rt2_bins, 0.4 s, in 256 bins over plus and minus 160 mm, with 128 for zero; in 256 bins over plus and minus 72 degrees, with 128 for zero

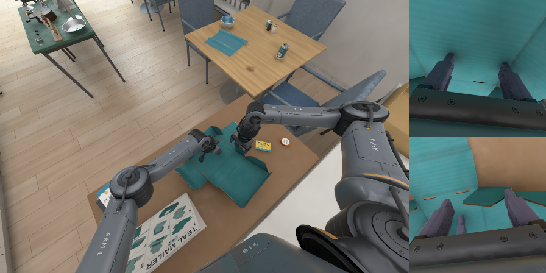R 380 -313 82, -2 0 -100, -95 -33 1, 86. L 449 -205 19, 12 -35 -93, 95 32 0, 76. Base. Camera 215 -25 807, 38 -18 -91, -42 -91 0

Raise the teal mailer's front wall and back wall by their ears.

0 138 131 132 128 128 128 25 128 128 128 128 128 128 49 128 128 128
